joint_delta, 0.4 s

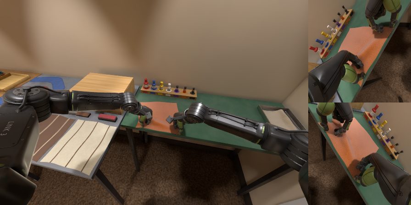R joints 72 28 -89 94 51 -63 49, 517 -42 18, -11 -6 -99, 90 41 -12, 19, tips 15 30 124, 23 64 126, 6 64 125, -10 40 66, -22 39 59. L joints 86 40 -108 95 66 -46 38, 522 141 17, -12 8 -99, -86 48 15, 18, tips 15 -30 124, 23 -62 126, 6 -63 125, -10 -40 66, -22 -39 60. Torso joints 393. Base. Head 10 42. Camera 104 16 568, 73 13 -67, 18 -98 0

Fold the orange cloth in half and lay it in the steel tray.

R499502499498503499496499t500499500i500497499m500501500r500500499l501500499 L497495500499499500503504t500500500i502492501m500500500r500500500l500500500 B500500500 E501500
